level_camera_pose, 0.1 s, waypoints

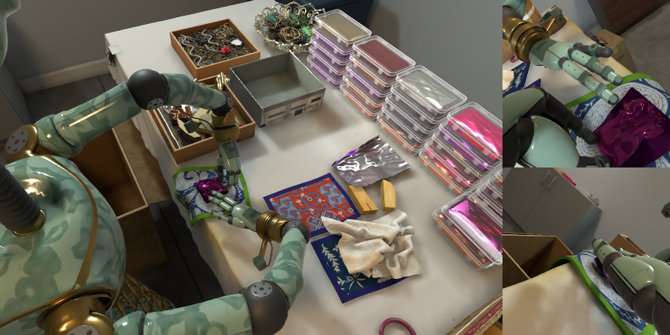R -3 738 383, -33 93 15, -64 -34 69, 25, tips 47 87 62, 22 120 81, 4 128 87. L -27 711 490, -19 97 -13, -56 0 83, 8, tips 12 -25 104, 13 -53 105, 6 -37 62. Camera 1476, 5 79 61, 100 -6 0
R499685346467593515436466569025t500500500i500500500m500500500 L493678373481597487444500583008t500500500i500500500m500500500

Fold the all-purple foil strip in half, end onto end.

R499685346466593514436466569024t499500500m500501498 L493678372481597487444500583008t500499500i500499500
